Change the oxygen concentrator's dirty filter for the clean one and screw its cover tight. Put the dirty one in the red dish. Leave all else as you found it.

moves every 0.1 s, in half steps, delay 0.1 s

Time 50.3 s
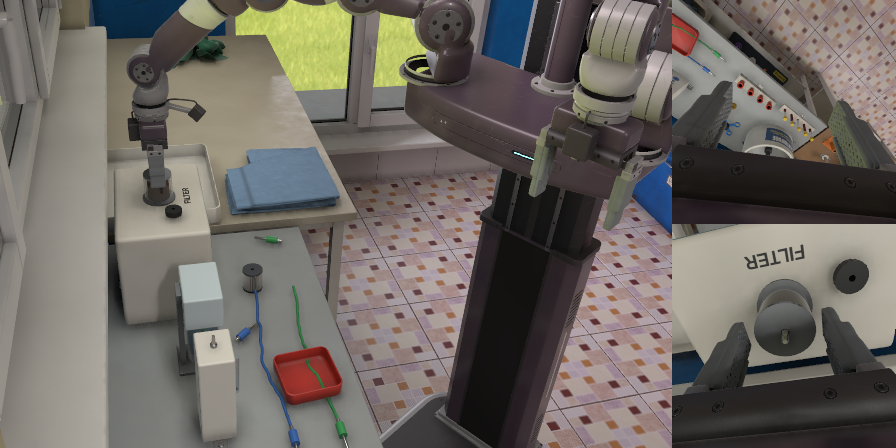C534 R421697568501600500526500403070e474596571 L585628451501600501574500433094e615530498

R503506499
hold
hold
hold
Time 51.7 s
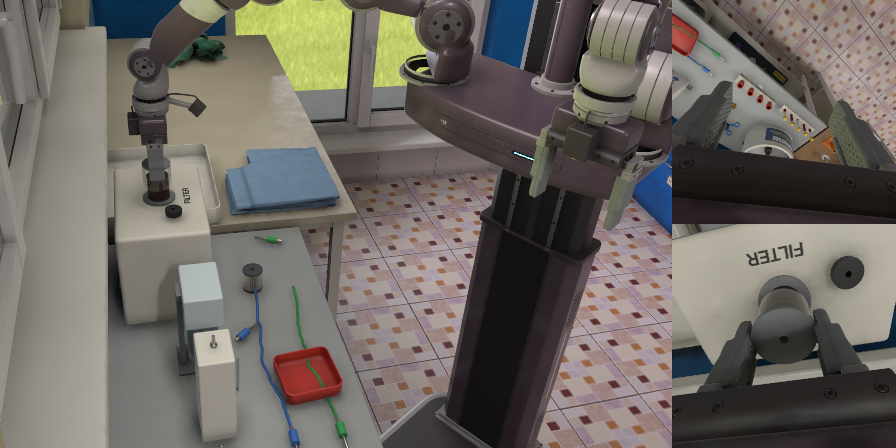C534 R421689568500600500526500403055e476589571 L585628451501600501574500433094e615530498

R504438502
R504450518
R504464539
R503480565
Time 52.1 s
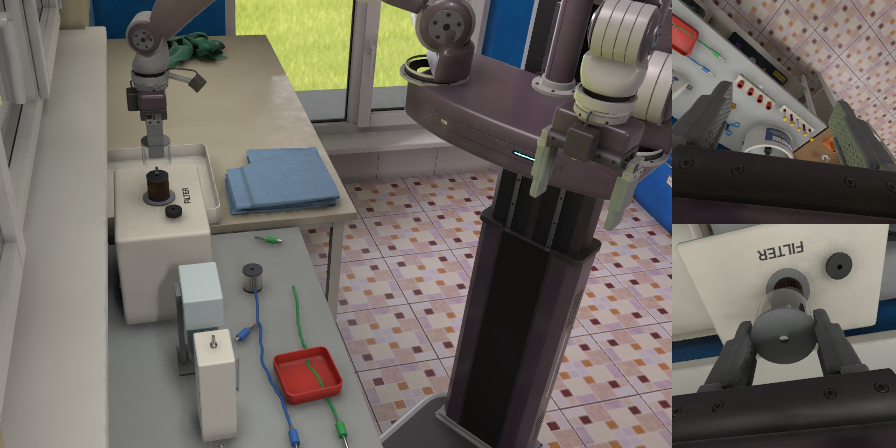C534 R421679572500600500526500403055e478581574 L585628451501600501574500433094e615530498

R505494582
R506514581
R503532565
R503558540
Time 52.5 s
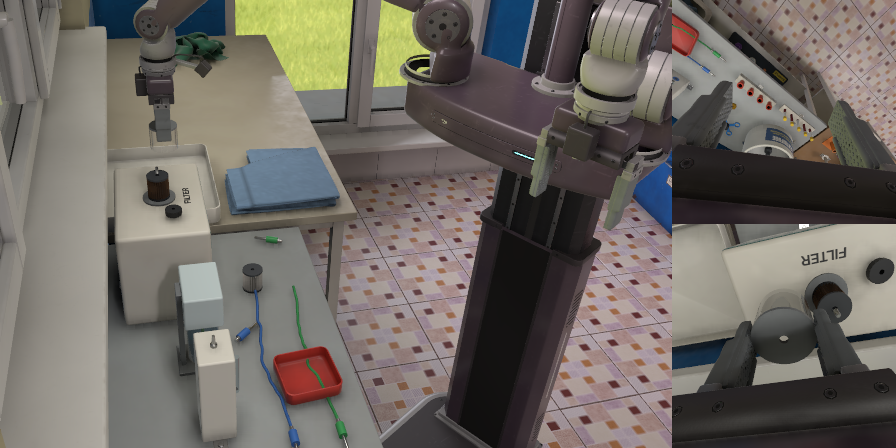C534 R421682588500600500526499403055e477584582 L585628451501600501574500433094e615530498

R503578520
R502580505
R502570501
R503544499
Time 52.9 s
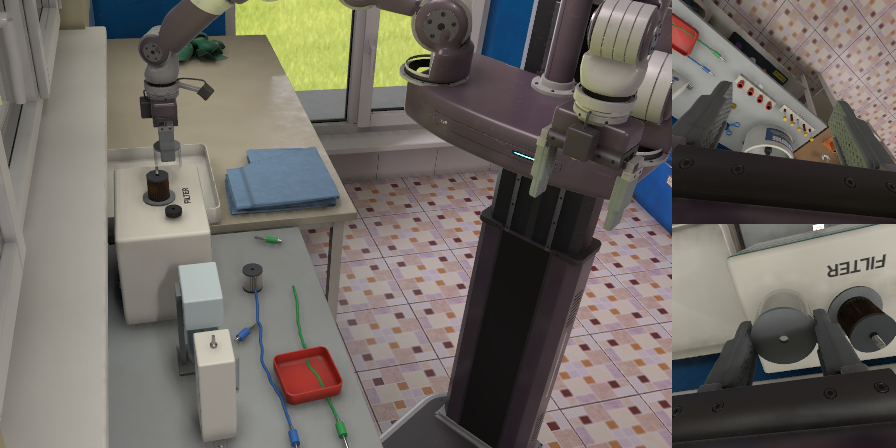C534 R421698590501600500526500403055e475596584 L585628451501600501574500433094e615530498

R503520499
hold
R504498500500500500515
hold
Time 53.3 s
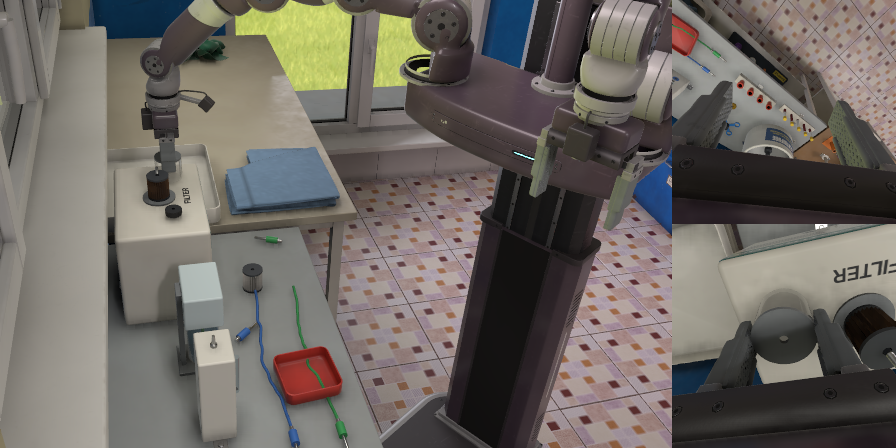C534 R421701590500600500526500403070e475599584 L585628451501600501574500433094e615530498

hold
hold
hold
hold
R503476499
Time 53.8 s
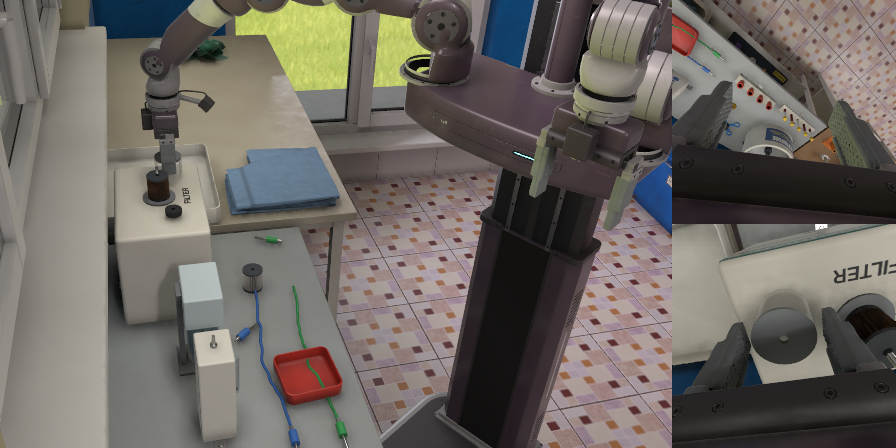C534 R421701590500600500526500403070e475599584 L585628451501600501574500433094e615530498

R504454497500500500488
R503436490
R504436480
R501454455
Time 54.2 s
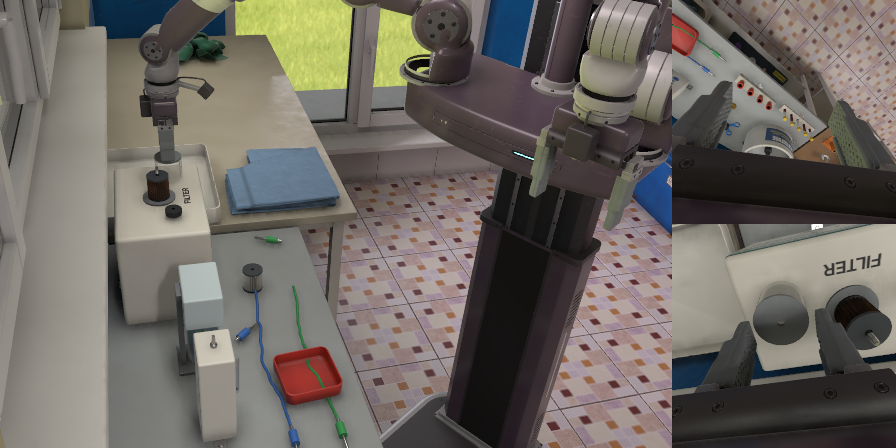C534 R421690588500600500526500403058e476589583 L585628451501600501574500433094e615530498

R500478432
R501496419
R501506419
R501528439
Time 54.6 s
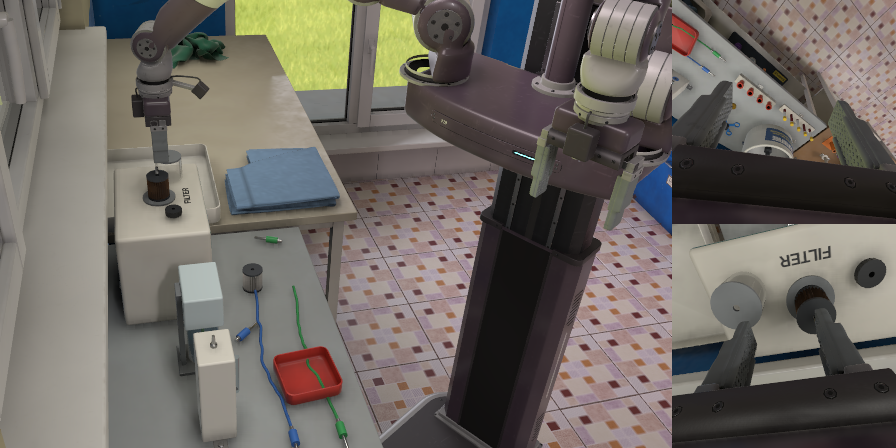C534 R421688573501600501526500403058e476588574 L585628451501600501574500433094e615530498

R502546467
R502550488
R502540496
R503526499499500502500
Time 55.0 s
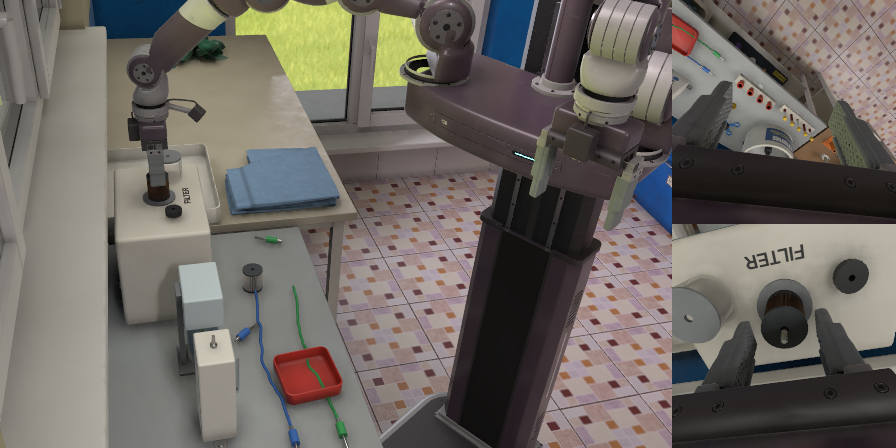C534 R421698568501600500526500403058e474596571 L585628451501600501574500433094e615530498

R504514500
R504504500
hold
hold
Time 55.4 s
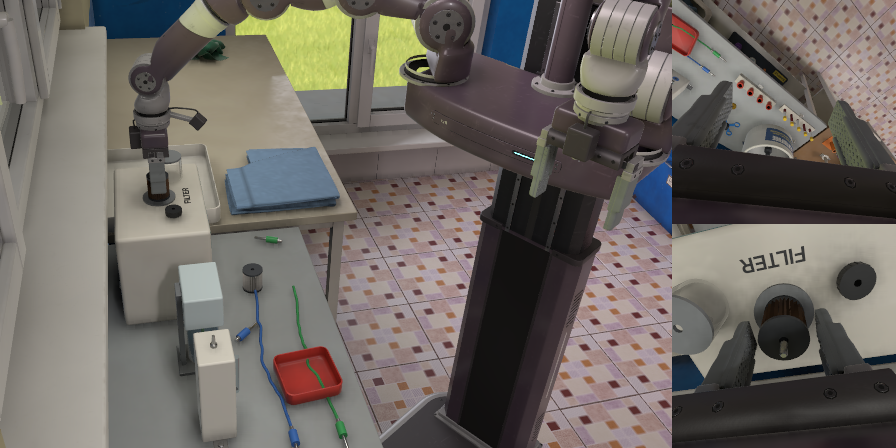C534 R421700568500600500526500403058e474598571 L585628451501600501574500433094e615530498

R502498501500500500481
hold
hold
hold
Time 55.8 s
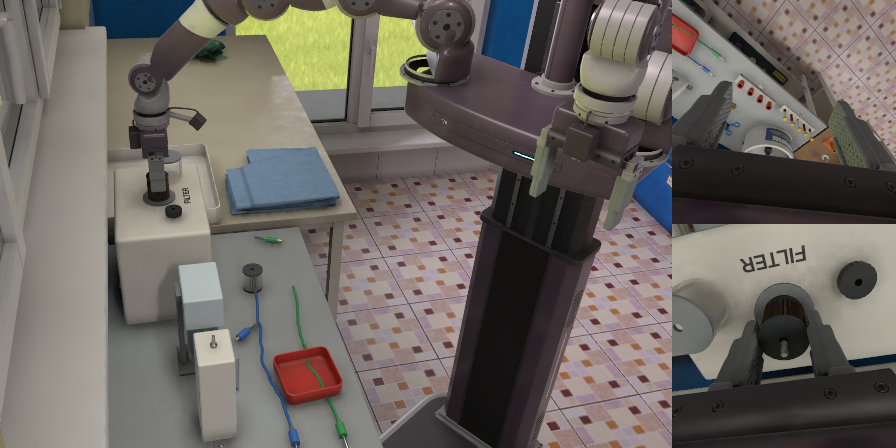C534 R421700568500600500526500403043e474598571 L585628451501600501574500433094e615530498

hold
R503496499500500500494
hold
hold
R504498502
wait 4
R504474502
R504450502
